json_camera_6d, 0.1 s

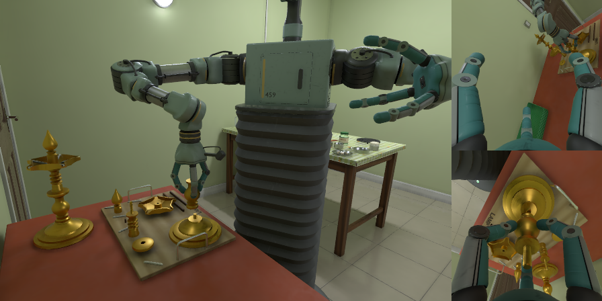R -101 118 766, 0 97 26, -71 18 -69, 38, tips 0 -27 145, 24 13 145, -22 13 145. L 268 -117 482, -98 5 19, 20 20 96, 142, tips 0 82 147, 71 -41 147, -71 -41 147. Base. Camera 459, 1 -97 -25
{"right": {"position": [-0.101, 0.118, 0.766], "rotation": [0.708, 0.186, -0.681, -0.706, 0.181, -0.685], "gripper": 0.038, "thumb": [0.000, -0.027, 0.145], "index": [0.024, 0.013, 0.145], "middle": [-0.022, 0.013, 0.145]}, "left": {"position": [0.268, -0.117, 0.482], "rotation": [-0.010, -0.979, 0.201, 0.195, 0.195, 0.961], "gripper": 0.142, "thumb": [0.000, 0.082, 0.147], "index": [0.071, -0.041, 0.147], "middle": [-0.071, -0.041, 0.147]}, "base": [0.000, 0.000, 0.000]}

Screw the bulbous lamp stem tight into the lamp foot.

{"right": {"position": [-0.091, 0.132, 0.763], "rotation": [0.736, 0.180, -0.652, -0.676, 0.188, -0.712], "gripper": 0.023, "thumb": [0.000, 0.002, 0.131], "index": [-0.011, -0.006, 0.122], "middle": [0.010, -0.006, 0.122]}, "left": {"position": [0.269, -0.117, 0.482], "rotation": [-0.010, -0.979, 0.203, 0.195, 0.198, 0.961], "gripper": 0.142, "thumb": [0.000, 0.082, 0.147], "index": [0.071, -0.041, 0.147], "middle": [-0.071, -0.041, 0.147]}, "base": [0.000, 0.000, 0.000]}
